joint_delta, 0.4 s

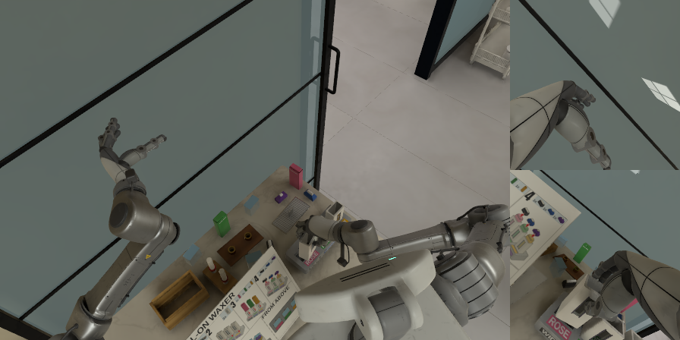R joints 20 56 -71 122 -15 -42 70, 481 -136 166, 24 15 -96, 81 52 28, 35, tips 14 24 134, 26 75 135, 7 76 136, -12 47 60. L joints 46 58 -23 133 17 -71 144, 663 224 729, 71 -70 -9, -70 -71 -1, 104, tips 9 10 133, 25 -112 135, 7 -113 135, -11 -113 131. Torso joints 925. Base. Camera -34 181 1438, 55 -18 -82, -41 -91 -8

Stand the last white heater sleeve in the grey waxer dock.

R467430528488460381535485t501515497i499492498m500494498r500500500 L500500500500499500500500
